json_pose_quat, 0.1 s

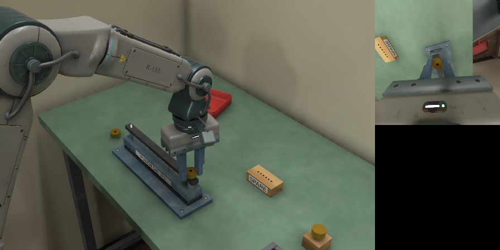R 539 -93 94, -1 0 -100, -88 48 1, 27. Camera -74 -520 730, 67 47 -57, 56 -82 -2
{"arm": {"position": [0.539, -0.093, 0.094], "rotation": [0.002, 0.510, -0.860, -0.003], "gripper": 0.027}}

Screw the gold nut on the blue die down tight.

{"arm": {"position": [0.539, -0.094, 0.094], "rotation": [0.003, 0.280, -0.960, -0.001], "gripper": 0.021}}
